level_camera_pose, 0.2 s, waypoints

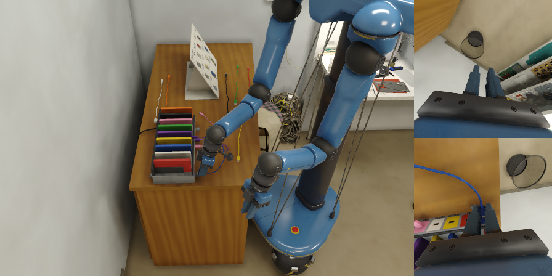R -36 1118 990, -26 97 0, 1 1 -100, 15. L 128 1007 699, -26 95 -15, 52 0 -85, 18. Base. Camera 1915, -1 68 73, 100 1 0
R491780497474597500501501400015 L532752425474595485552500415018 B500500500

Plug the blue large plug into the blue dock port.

R488781497475597499502500400000
